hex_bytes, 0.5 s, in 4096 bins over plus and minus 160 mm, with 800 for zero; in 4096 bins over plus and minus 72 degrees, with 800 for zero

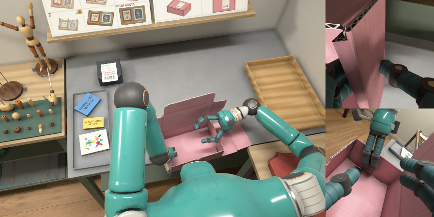R 163 1019 499, -88 25 -40, -46 -58 67, 49, tips 0 -34 145, 12 32 146, -12 33 147. L 17 1124 446, 10 92 37, -95 20 -24, 3, tips 0 7 142, 12 -14 145, -12 -13 147. Base. Camera 1944, 0 85 52, 100 -1 0

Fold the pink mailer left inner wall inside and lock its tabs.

84597FA3883972C51987C80080080080080080080080080080480881E75C80583AFFF800800800800800800800800800800800800
